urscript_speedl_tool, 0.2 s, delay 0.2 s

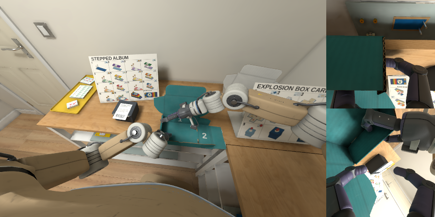R 8 445 304, -78 62 9, -50 -54 -68, 52, tips 0 -35 134, 0 33 133. L -13 559 283, 7 80 60, -100 3 7, 5, tips 0 12 130, 0 -10 130. Base. Head 12 50. Camera 573, 0 77 64, 100 0 0

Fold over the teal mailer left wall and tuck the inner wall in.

speedl(in_tool([-0.016, 0.010, 0.086, 0.00, 0.00, -0.02]), a=5) # right
rq_move(150) # right
set_thumb([0.000, 0.000, 0.000]) # right
set_index([0.000, 0.000, 0.000]) # right
speedl(in_tool([0.000, 0.002, 0.000, 0.00, 0.00, 0.00]), a=5) # left
rq_move(255) # left
set_thumb([0.000, -0.013, -0.007]) # left
set_index([0.000, 0.010, -0.005]) # left
set_base([0.000, 0.000, 0.00])
set_head([0.00, 0.00])
